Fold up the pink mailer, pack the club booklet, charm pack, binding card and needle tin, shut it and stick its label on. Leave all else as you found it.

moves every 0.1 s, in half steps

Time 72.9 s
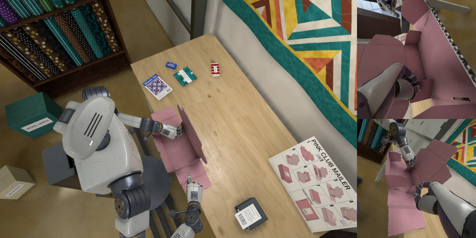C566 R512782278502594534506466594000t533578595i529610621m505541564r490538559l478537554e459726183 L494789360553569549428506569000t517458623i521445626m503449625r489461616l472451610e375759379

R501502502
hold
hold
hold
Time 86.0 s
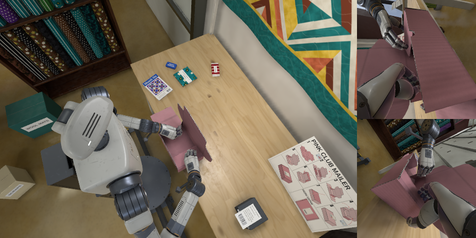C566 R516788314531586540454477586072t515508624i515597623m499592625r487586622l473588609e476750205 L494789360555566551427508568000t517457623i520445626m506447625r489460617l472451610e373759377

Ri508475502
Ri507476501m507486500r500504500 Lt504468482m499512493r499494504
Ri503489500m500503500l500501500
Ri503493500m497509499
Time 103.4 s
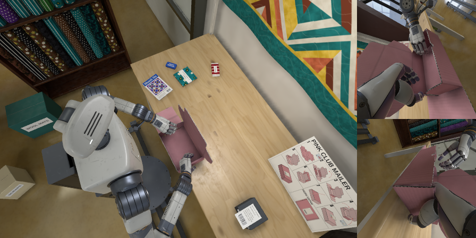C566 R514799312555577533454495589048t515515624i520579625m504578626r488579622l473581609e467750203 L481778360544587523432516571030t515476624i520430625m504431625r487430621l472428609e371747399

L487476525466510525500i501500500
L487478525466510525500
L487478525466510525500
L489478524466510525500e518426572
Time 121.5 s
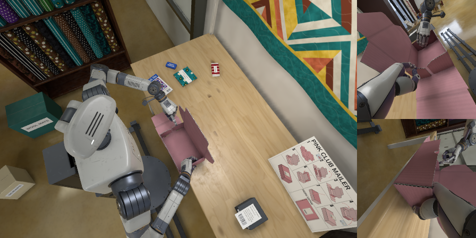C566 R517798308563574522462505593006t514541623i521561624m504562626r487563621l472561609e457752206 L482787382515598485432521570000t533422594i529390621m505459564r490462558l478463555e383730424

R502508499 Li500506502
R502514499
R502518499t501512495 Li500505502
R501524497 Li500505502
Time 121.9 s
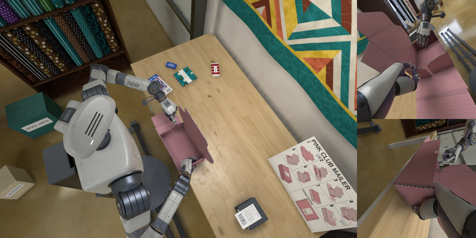C566 R517798308564574522463504593006t513540623i521561624m504561625r487562621l472561609e457752206 L482787382515598485432521570000t533422594i529392622m505459564r490462558l478463555e383730424

R503528497 Li500504502
R503532497t503512496m500495498e494502502 Li501503502
R503532497t504512496e494502502
R503532497 Li501503501
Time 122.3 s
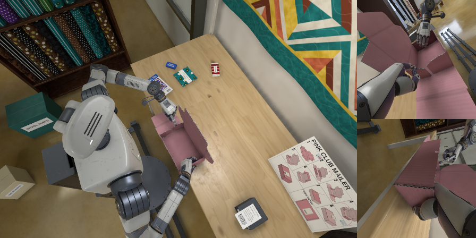C566 R517798308563574522463504593006t512540623i521560624m504561625r487562621l472561609e457753207 L482787382515598485432521570000t533422594i529391622m505459564r490462558l478463555e383730424

Li500505501
hold
Li500502500
hold
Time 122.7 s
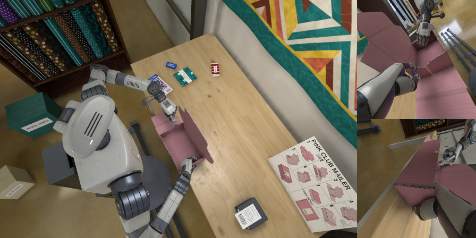C566 R517799308563575522463504593006t512540623i521560624m504561625r487562621l472561609e457753207 L482787382515598485432521570000t533422594i529392622m505459564r490462558l478463555e383730424

hold
Li500501501
Rt503508498m500497499r500499500
Rt500501500i500499500m500499500r500499500l500499500 Li499502501
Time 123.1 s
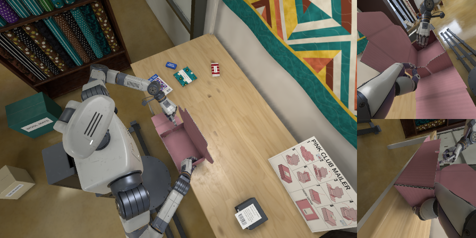C566 R517799308563575522463504593006t512539623i521560624m504561625r487562621l472561609e457753207 L482788382514598485432521570000t533422594i529390622m505459564r490462558l478463555e383730424

Rt500498500i500502500m500502500r500502500l500502500 Li499502501
Rt500497500i500504500m500504500r500504500l500503500
Rt501489500i500510501m500509500r500509500l500509500
Rt503478500i500522501m500514500r500514500l500516500 Li499501500
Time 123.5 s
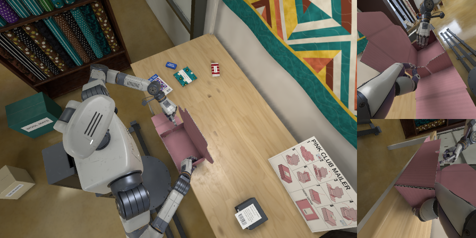C566 R517799309562576522463504593014t512535624i521562623m504565625r487566621l472565609e457753207 L482788382514598485432521570000t533422594i529390622m505459564r490462558l478463555e383730424

Rt504476499i500526501l500515500 Li499502500
Rt502487500i501525500 Li499501500
Rt501497501i501520500 Li499502500
Rt500502501i502513500
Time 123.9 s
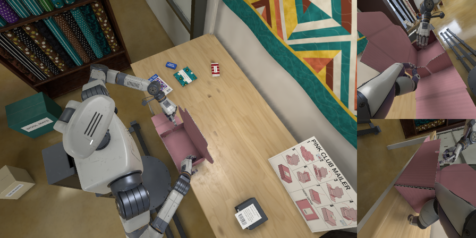C566 R517799309562575522463504593052t515514624i520586624m504576625r487577621l472579610e457753207 L482788382514598485432521570000t533422594i529390621m505459564r490462558l478463555e383730424

hold
Ri502503500 Li499503501
Rt500501500i503501501
Ri503499501
Ri503498501
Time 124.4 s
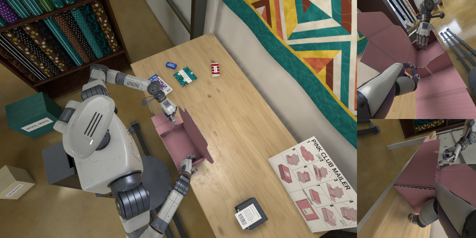C566 R517799309562575522463503593051t515517624i520590625m504576625r487577621l472579609e457753207 L482788382514598485432521570000t533422594i529391621m505459564r490462558l478463555e383730424

Ri503496501 Li499503501
Ri503495501
Ri503494501 Li499503502
Ri503493500
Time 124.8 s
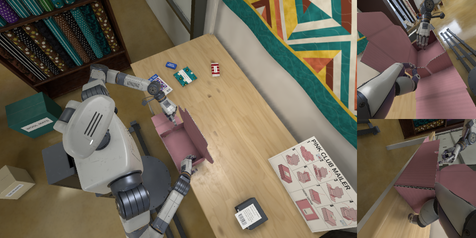C566 R517799309562575523463502593051t515517624i520588625m504576625r487577621l472579609e457753207 L482788382514598485432521570000t533422594i529391621m505459564r490462558l478463555e383730424

Ri503492500 Li499501501
Ri503491500
Ri503490500
Ri503489500 Li499501500
Ri503488500
Ri503487500
Ri502491500
Ri500493500 Li499501501
Ri500494500
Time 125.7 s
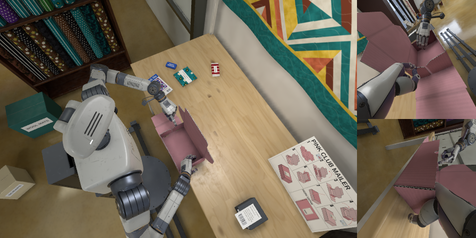C566 R517799309562574524462502593049t515517624i521585625m504576625r487577621l472579609e458753206 L482788382514598485432521570000t533422594i529390621m505459564r490462558l478463555e383730424

Ri500495500
Ri501495500
Li499501500
Rt500504500i501498500m501499500
Rt501514498i501492500m501497499
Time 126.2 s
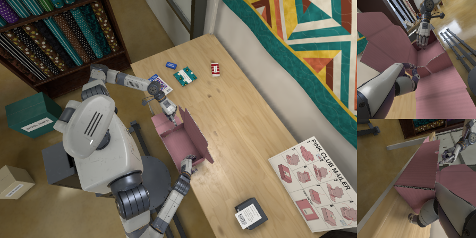C566 R517799309562575523462502593048t515517624i519585625m504576625r487577621l472579609e458753207 L482788382514598485432521570000t533422594i529389621m505459564r490462558l478463555e383730424

Rt502524495i501486500m500494499 Li499502501
Ri501485499m500495499
R506530492t500509498i502489499m500495500r500494500l501494500
R506532492t499499500m500496500r500492500l501492500
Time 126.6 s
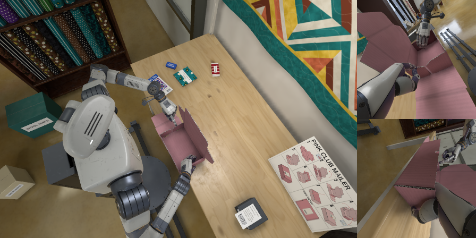C566 R517799309562575523463503593022t516536621i519575625m504571624r487577621l472579609e457753207 L482788382514598485432521570000t533422594i529390621m505459564r490462558l478463555e383730424

Rt499497501i501498500r500492500l500492500 Li500502500
Rt499495502i501499501r500495500l500495500
Rt500495502i501500501m500499501
Rt500495502r500498500
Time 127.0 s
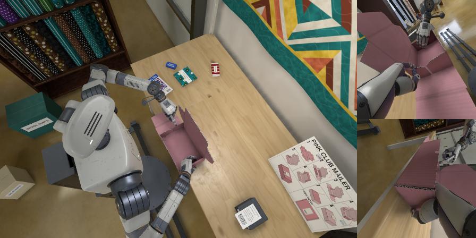C566 R517799309562575522463503593024t515531623i519574625m504567624r487568621l472570610e457753207 L482788382514598485432521570000t533422594i529390621m505459564r490462558l478463555e383730424

Rl500498500 Li500502501
Rm500499500r500498500
hold
R507524496502494493500l500499500
R505516496505490496500
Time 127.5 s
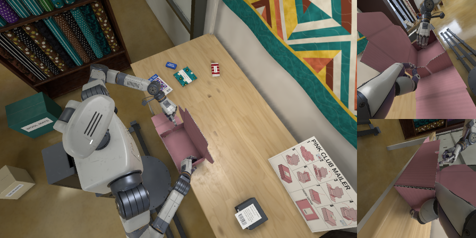C566 R517799309561575524461503592026t515528624i519573625m504566625r487566621l472568610e458753207 L482788382514598485432521570000t533422594i529390621m505459564r490462558l478463555e383730424

R506508498508486498500
R506500498510486499500t500490500i501503500m500510500r500512500l500512500
R506490500510484499500 Li499503501
R503484501511486501500t500490500i501502500m500509500
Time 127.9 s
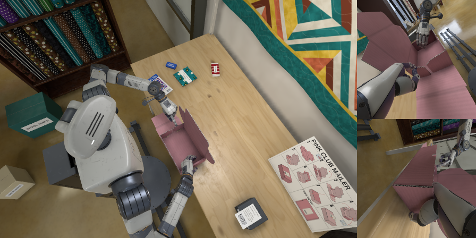C566 R517798309558575531455499589038t515522624i521575625m504574625r487574621l472577610e466749202 L482788382514598485432521570000t533422594i529390621m505459564r490462558l478463555e383730424

R503486501509490501500r500503500
Ri500501500
R501500502
hold
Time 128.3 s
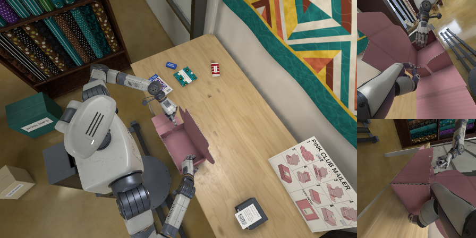C566 R517796310556575536451495587045t515517624i521577625m504577625r487578621l472579610e471746199 L482788382514598485432521570000t533422594i529390621m505459564r490462558l478463555e383730424

hold
R499500504491500511500
R500498508481500525500
R502496512475500533500
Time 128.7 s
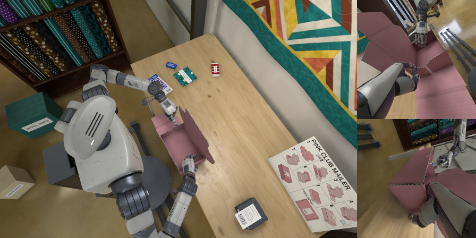C566 R517796311548582530451497587045t515517624i521577625m504577625r487578621l472579610e473748202 L482788382514598485432521570000t533422594i529390621m505459564r490462558l478463555e383730424

R501498510475500533500
R499498511475500533500
R499498511475500533500
R501498510475500533500
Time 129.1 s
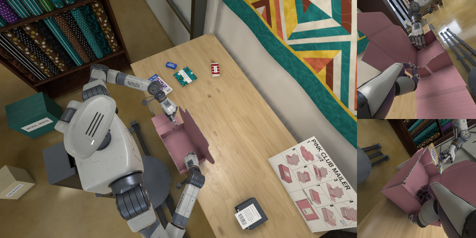C566 R516796312531593517452501588045t515517624i521577625m504577625r487578621l472579610e482751210 L482788382514598485432521570000t533422594i529390621m505459564r490462558l478463555e383730424

R501500510476500531500e544516553
R502506508484500522500e525512538
R499514504 Li499502501
R498520501
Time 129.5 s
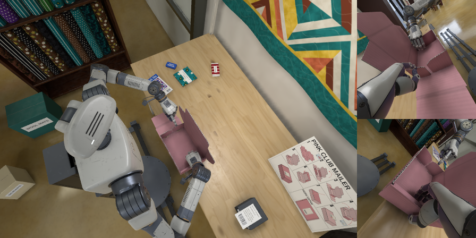C566 R516797313517598506451503587047t515515624i521577625m504577625r487578621l472579610e488753217 L482788382514598485432521570000t533422594i529390621m505459564r490462558l478463555e383730424

R498520501t499502500
R500520500
R501522502t500503500 Li499503501
R500522500
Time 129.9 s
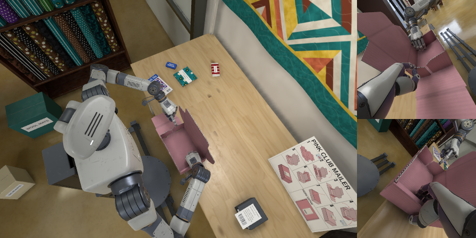C566 R515799313517598507451502587047t514515624i521577625m504577625r487578621l472579610e487754217 L482788381514598485432521570000t533422594i528390621m505459564r490462558l478463555e383730424

Rt501504500
R500520500497500499500
Rt501505500
Ri501500501
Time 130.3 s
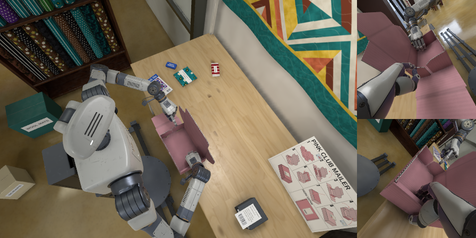C566 R515799313517598506451503587047t515515624i521577625m504577625r487578621l472579610e487754218 L482788381514598485432521570000t533422594i528390621m505459564r490462558l478463555e383730424

L503488501
Rt501505500 L503462501
Rt501506500 L487456504498496494500i501500500
L458480507491486486500i501498499
